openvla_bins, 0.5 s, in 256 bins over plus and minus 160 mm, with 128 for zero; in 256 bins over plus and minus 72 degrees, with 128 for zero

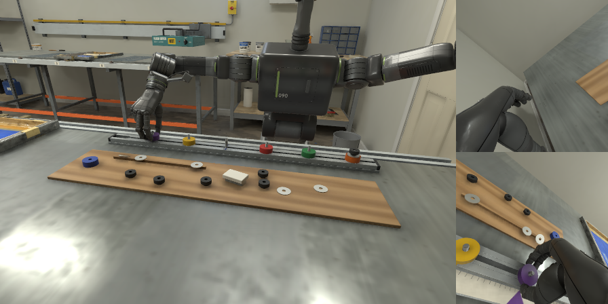R -240 -56 830, -2 91 42, -38 38 -84, 31, tips 15 21 124, 24 67 125, 6 67 125, -10 43 56, -22 42 51. L 561 -232 533, -2 91 42, 20 -41 89, 96, tips 15 12 123, 21 -106 124, 4 -106 125, -13 -107 122, -28 -104 102. Base. Camera 337, 2 -91 -42

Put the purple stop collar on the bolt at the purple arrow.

128 129 129 128 130 129 43 128 123 129 129 130 128 128 129 128 128 128 128 128 128 128 128 128 128 128 128 128 255 128 128 128 128 128 128 128 128 128 128 128 128 128 128 128 128 128 128
